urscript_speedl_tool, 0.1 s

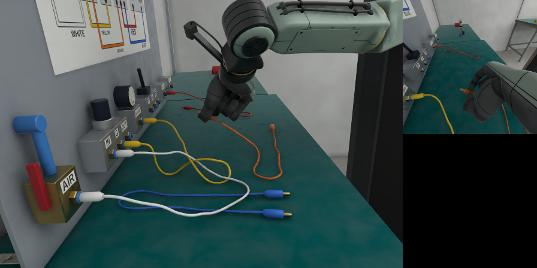R 0 196 629, -53 82 21, 51 11 85, 0, tips 23 45 128, 26 68 130, 8 54 75, -13 52 67. Base. Camera 280, -3 34 94, 100 8 0

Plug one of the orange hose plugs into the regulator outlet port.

speedl(in_tool([0.086, -0.233, 0.044, 0.61, -0.40, -0.84]), a=5)
rq_move(255)
set_thumb([0.000, 0.000, 0.000])
set_index([0.000, 0.000, 0.000])
set_middle([0.000, 0.000, 0.000])
set_ring([0.000, 0.000, 0.000])
set_base([0.000, 0.000, 0.00])
